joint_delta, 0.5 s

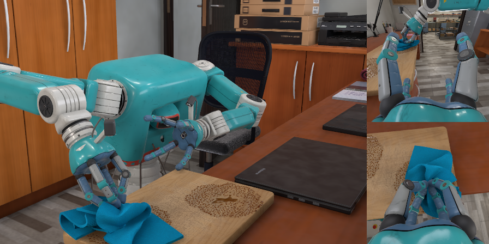R joints 103 125 -94 101 -75 45 -43, 479 -635 63, 67 -7 -74, -59 -65 -48, 3, tips 0 -8 121, 9 0 122, 0 8 122, -8 0 122. L joints 94 -3 -66 71 -53 7 -101, 375 -357 79, -10 -100 2, -71 9 70, 126, tips 0 73 123, 73 0 123, 0 -72 123, -73 0 123. Torso joints 156. Camera 952 -1126 399, -54 80 -27, 83 56 0

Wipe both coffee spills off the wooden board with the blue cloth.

R488418511438499495513497t500528475i460500456m500461458r539500457 L502503494500505499509500t500500500m500486492
